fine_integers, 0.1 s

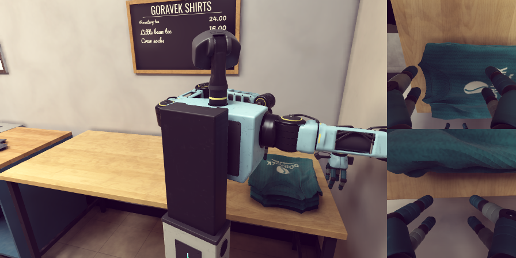R 404 -381 91, 0 0 -100, 97 24 0, 52, tips 19 -34 131, 19 34 131, -19 33 131, -19 -33 131. L 308 -89 211, 0 0 -100, 97 24 0, 98, tips 19 57 132, 19 -57 132, -19 -57 131, -19 57 131. Base. Camera -666 -364 668, 79 51 -34, 53 -85 -3
40356,-38095,9050,19326,24736,-58,5181,1895,-3400,13066,1857,3401,13079,-1857,3337,13106,-1857,-3349,13107,30810,-8880,21057,-19341,-24751,91,9812,1882,5694,13157,1857,-5738,13154,-1857,-5714,13125,-1857,5685,13123,0,0,0

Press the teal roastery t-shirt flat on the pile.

39798,-38226,9010,19326,24735,-58,5233,1899,-3407,13062,1857,3410,13071,-1857,3374,13110,-1857,-3387,13111,30804,-8881,21057,-19343,-24750,92,9787,1880,5702,13157,1857,-5751,13155,-1857,-5738,13122,-1857,5723,13120,7,0,1
